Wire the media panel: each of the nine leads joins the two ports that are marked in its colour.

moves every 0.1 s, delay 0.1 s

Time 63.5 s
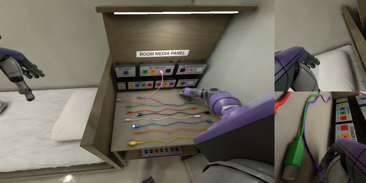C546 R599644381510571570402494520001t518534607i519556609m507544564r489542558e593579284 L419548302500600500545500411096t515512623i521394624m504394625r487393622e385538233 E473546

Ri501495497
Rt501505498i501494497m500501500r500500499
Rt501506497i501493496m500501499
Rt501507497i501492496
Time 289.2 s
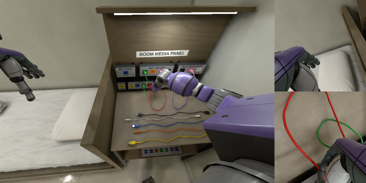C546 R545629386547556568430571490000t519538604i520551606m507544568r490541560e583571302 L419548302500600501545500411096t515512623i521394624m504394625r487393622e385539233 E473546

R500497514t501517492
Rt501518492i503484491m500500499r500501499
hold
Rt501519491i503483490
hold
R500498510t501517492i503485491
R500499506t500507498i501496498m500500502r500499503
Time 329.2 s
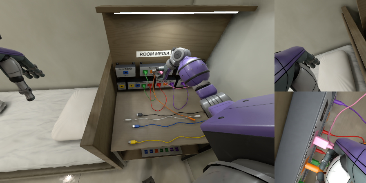C546 R525596381411540523542591503000t517535606i519555608m506543574r489540566e578577300 L419548302500600500545500411096t515512623i521394624m504394625r487393622e385538233 E473546

R500499501t501507495i502490495m500500497r501500497
R500499502t502512493i503486492
R500498503m500500497r500500497
R500498505m500500497r500500497
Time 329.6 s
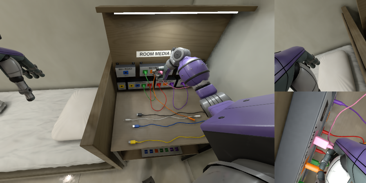C546 R525596381411540523542591503000t517537605i519553607m506543571r490540563e578577301 L419548302500600500545500411096t515512623i521394624m504394625r487393622e385538233 E473546

R500497506m500500497r500500497
R500498507m500500497r500500497
Rm500500497r500500497
hold
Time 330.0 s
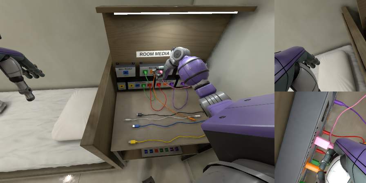C546 R525596382411540523542591502000t517537605i519553607m506543568r490540560e577576302 L419548302500600500545500411096t515512623i521394624m504394625r487393622e385538233 E473546

Rm500500497r500501498
hold
R500498506
R500498507i503487492m500501498r500501499
R500498508
R500498508
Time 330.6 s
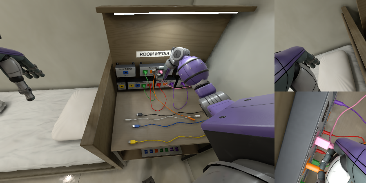C546 R525596383412541523542591502000t516537605i519553608m506544564r490542557e577576302 L419548302500600500545500411096t515512623i521394624m504394625r487393622e385538233 E473546

R500498508t503511494i503487492m500501499r499501499
hold
R500498508
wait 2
R500498505
R500499503
R500499501
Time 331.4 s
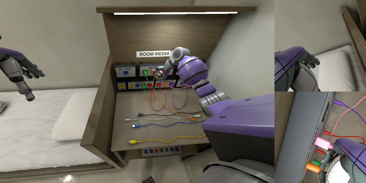C546 R525596383412540524542591502000t516537605i519553608m506545562r489543556e577576302 L419548302500600500545500411096t515512623i521394624m504394625r487393622e385538233 E473546

R500499500
R499499500
hold
hold
R500499500
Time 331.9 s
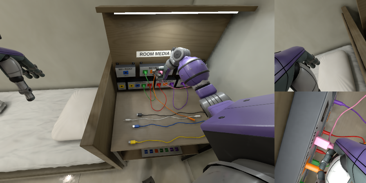C546 R525596382412540524542591502000t517537605i519553608m506545562r489543556e578577301 L419548302500600500545500411096t515512623i521394624m504394625r487393622e385538233 E473546

R500499499
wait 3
R499500500t501507496i502493495m500500502r500499502
R500500501t500499501i500504499m500499507r501498506
Rt500493502i499511500m500497509r501498506
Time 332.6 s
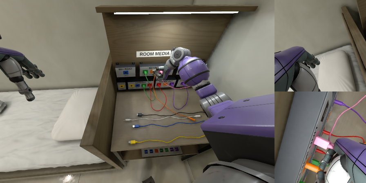C546 R525597381411540523542591503000t518537605i521553608m506545563r489542557e578577301 L419548302500600500545500411096t515512623i521394624m504394625r487393622e385538233 E473546

Rt499492502i497512500m500498508r500499506
Rt499493501i496510500m500500506r500499505
R499500500i497506500
Rt500500499r500500502
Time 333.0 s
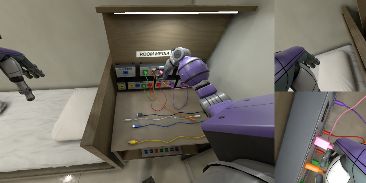C546 R526596382411540523542591503009t518530607i518565608m506543573r490540564e578577301 L419548302500600500545500411096t515512623i521394624m504394625r487393622e385538233 E473546

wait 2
Ri499499500
hold
Ri499498500
R504498497t500498500i499500500
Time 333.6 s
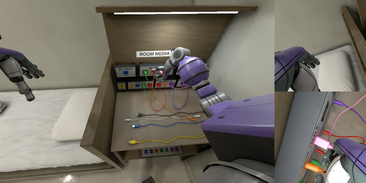C546 R525596382412540523542591503011t518530606i517567608m506543574r490540566e578577301 L419548302500600500545500411096t515512623i521394624m504394625r487393622e385538233 E473546

R511494493i499500500e513496494
R517488482500497498500
R519482470500492496500i500499500
R520481461500488494500
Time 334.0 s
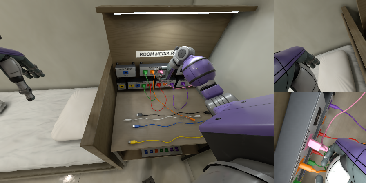C546 R530593377412542521543590504012t518528606i517567608m506543574r490540566e582575298 L419548302500600500545500411096t515512623i521394624m504394625r487393622e385538233 E473546

R523482460501486492500
R530491464501485491500
R538502468501484490500
R541512473501483490500e532481476
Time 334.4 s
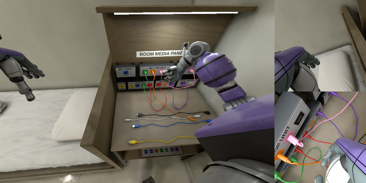C546 R543589359415553503553583516012t518528606i517566608m506543574r490540566e597570289 L419548302500600500545500411096t515512623i521394624m504394625r487393622e385538233 E473546

R539517478501483489500e527481479
R536518482502484488500
R533518484502485487500
R532519485502485486500
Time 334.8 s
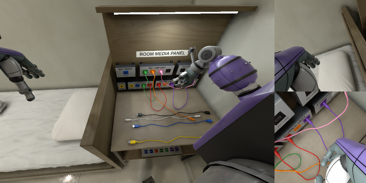C546 R557595351424564488559575529012t518528606i517566608m506543574r490540566e605565282 L419548302500600500545500411096t515512623i521394624m504394625r487393622e385538233 E473546

R530518487502485486500
R529518487502486486500
R527517488502487486500
R526517488502487485500
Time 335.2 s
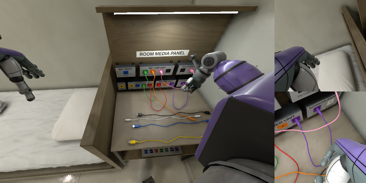C546 R570603345442578477565562544012t518528606i517566608m506543574r490540566e608564277 L419548302500600500545500411096t515512623i521394624m504394625r487393622e385538233 E473546

R525517489502488484500
R525517489502489484500
R524518489501489483500
R523518489501489483500
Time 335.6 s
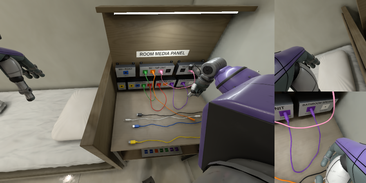C546 R581611340465589471568546557012t518528606i517566608m506543574r490540566e611563271 L419548302500600500545500411096t515512623i521394624m504394625r487393622e385538233 E473546

R523517489501490483500
R523518488500490483500
R523519488499490483500
R524521488499491482500
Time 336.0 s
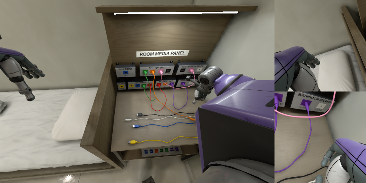C546 R593619335496595468568527569012t518528606i517566608m506543574r490540566e614561266 L419548302500600500545500411096t515512623i521394624m504394625r487393622e385538233 E473546

R524521488500491483500
R524523486499491482500
R522525484498491482500
R517527482498492482500
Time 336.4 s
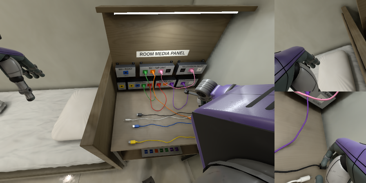C546 R604628330523592467563511577012t518528606i517566608m506543574r490540566e615559264 L419548302500600500545500411096t515512623i521394624m504394625r487393622e385538233 E473546

R506527481498493484500
R488522484498493485500e492514509
R469517487497492484500e484527514
R458510493497493485500
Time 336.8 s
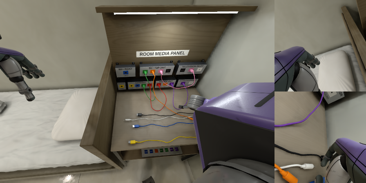C546 R603637323544584468557501582012t518528606i517566608m506543574r490540566e613561266 L419548302500600500545500411096t515512623i521394624m504394625r487393622e385538233 E473546

R456507496497493486500
R465507498498495490500
R476509499499497495500
R487508500499499498500
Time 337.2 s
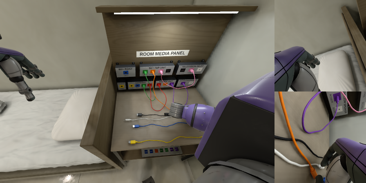C546 R588639322561574470549494587012t518528606i517566608m506543574r490540566e603576271 L419548302500600500545500411096t515512623i521394624m504394625r487393622e385538233 E473546

R495505500
hold
hold
hold
R509499498500501501500
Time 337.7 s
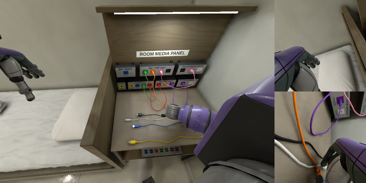C546 R586641322561573470549495587012t518528606i517566608m506543574r490540566e600580272 L419548302500600500545500411096t515512623i521394624m504394625r487393622e385538233 E473546

R517500497501502502500
R517504497501502501500
R511510496
R505511497
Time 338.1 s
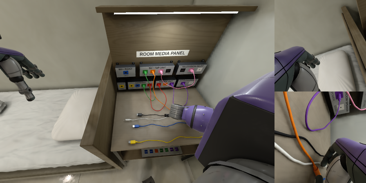C546 R591642321560574469551495586012t518528606i517566608m506543574r490540566e603577270 L419548302500600500545500411096t515512623i521394624m504394625r487393622e385538233 E473546

R502508499
R500504500
Rt500500501
hold
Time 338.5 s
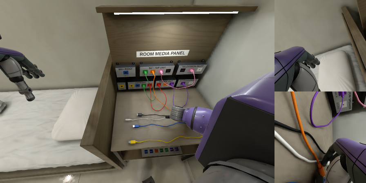C546 R592645321560574469551495586012t517528605i517566608m506543574r490540566e603578269 L419548302500600500545500411096t515512623i521394624m504394625r487393622e386538233 E473546

hold
Rt501500501
Rt502500501
hold
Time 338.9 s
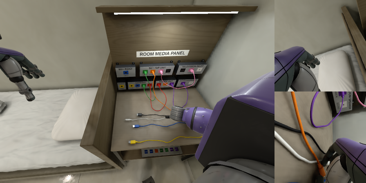C546 R592645321560574469551495586012t516528606i517566608m506543574r490540566e603578269 L419548302500600500545500411096t515512623i521394624m504394625r487393622e386538233 E473546

Rt502504501i501495500
Rt501504501
Ri501495500
Rt501503500i500495500
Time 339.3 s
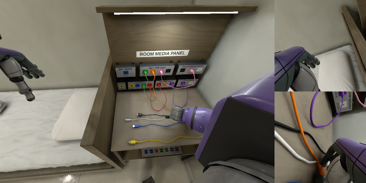C546 R592645321560574469551495586009t516530606i518563608m506543574r490540566e603578269 L419548302500600500545500411096t515512623i521394624m504394625r487393622e386538233 E473546

Ri500495500
Rt501502500i500495500
Rt501503500i501494500
Rt501503500
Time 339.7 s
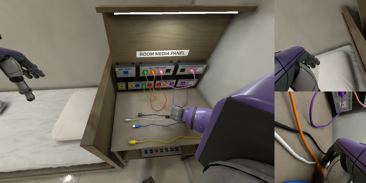C546 R592645321560574469551494586004t516532606i518560608m506543574r490540566e603578269 L419548302500600500545500411096t515512623i521394624m504394625r487393622e385538233 E473546

Rt501504500i501494499
Rt501501499i501497498
Rt501505497i501493496m500500498r500500498
Rt502509495i502489494m500500497r500500497
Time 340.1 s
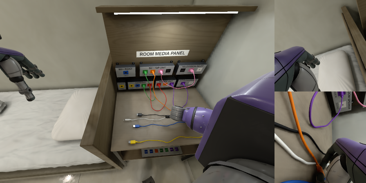C546 R592644321560574470551494586001t517534607i518558609m506543574r490540566e603578269 L419548302500600500545500411096t515512623i521394624m504394625r487393622e385538233 E473546

Rt502510495i503488494m500500497
Rm500500497r500500497
Rm500500497r500500497
Rt501510495i496491495m500500497
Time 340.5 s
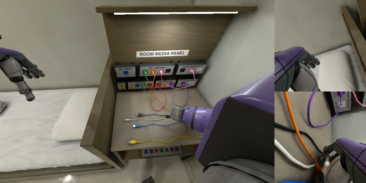C546 R593644321560574470551493586000t517535606i525555607m507543571r490540563e603577270 L419548302500600500545500411096t515512623i521394624m504394625r487393622e385538233 E473546

Rm500500497r500501497
hold
R501504499498500500500t503511495i499489494m500500497r500501497
hold
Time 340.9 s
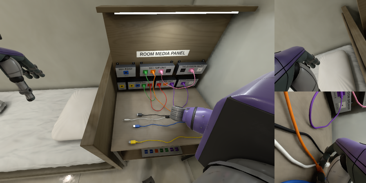C546 R592644321560574470551494586000t516535606i520556608m507544567r490541559e603578269 L419548302500600500545500411096t515512623i521394624m504394625r487393622e386538233 E473546

Rm500500497r500501498
hold
hold
Rm500501499r500501499
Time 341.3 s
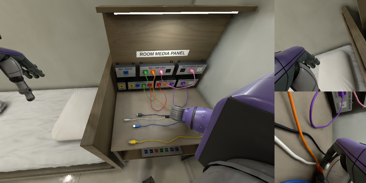C546 R592644321559574469551495586001t517534607i519556608m507544564r490542556e603578269 L419548302500600500545500411096t515512623i521394624m504394625r487393622e386538233 E473546

hold
Rt501507496i501494496m500500502r500500502
Rt501499499i500503499m500499507r500499505
Rt501494501i499509499m500499509r500497509
Rt501493502i499510500m500500508
Rt501492503i499510501r500499505
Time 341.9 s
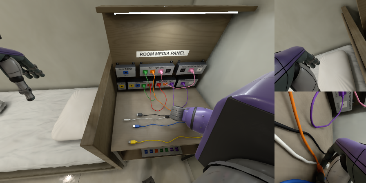C546 R592645321560574469551495586003t517533605i518559607m507543569r490541561e603578269 L419548302500600500545500411096t515512623i521394624m504394625r487393622e385538233 E473546

Rt501493501i499506501
hold
R500501498t502495501
R500498499
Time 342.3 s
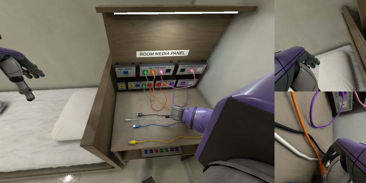C546 R592645321559574469551495586014t516527606i517569608m507544574r490540566e603578269 L419548302500600500545500411096t515512623i521394624m504394625r487393622e385538233 E473546

R500494499i500499500
R500489499t501499501i500498500
R500488500t500502500i500497500
R500492500t499503499
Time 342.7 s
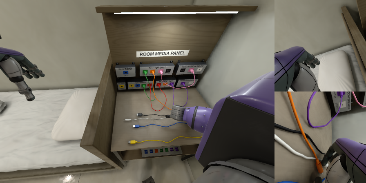C546 R592642320559574469551495586017t518524607i517568608m507544574r490540566e604576269 L419548302500600500545500411096t515512623i521394624m504394625r487393622e385538233 E473546

Rt499503499
hold
hold
R502500506500503499500
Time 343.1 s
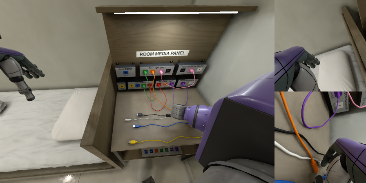C546 R592640320560574469551495586013t517527606i517566608m507544574r490540566e604575270 L419548302500600500545500411096t515512623i521394624m504394625r487393622e385538233 E473546

R503500511500505499500
R502504509
R501508503
R500509500
